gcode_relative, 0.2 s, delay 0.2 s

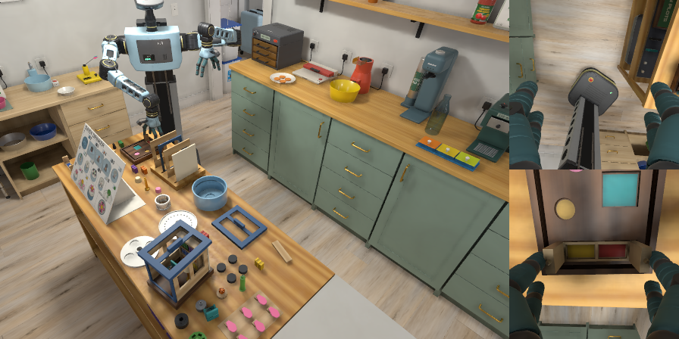R 561 -68 70, 6 -11 -99, -86 -52 0, 100, tips 19 -54 130, 19 62 130, -19 66 131, -19 -66 131. L 414 282 379, 0 0 -100, 57 -82 0, 112, tips 19 66 131, 19 -66 131, -19 -66 131, -19 66 131. Base. Camera 2168 66 1100, -74 22 -63, 25 97 4

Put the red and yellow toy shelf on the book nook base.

T1 G91 G1 X0.0 Y0.0 Z0.0 A0.0 B0.0 C0.0 S93.4
T1 M100 (thumb) 0.0 -5.8 0.0
T1 M100 (index) 0.0 4.4 -0.8
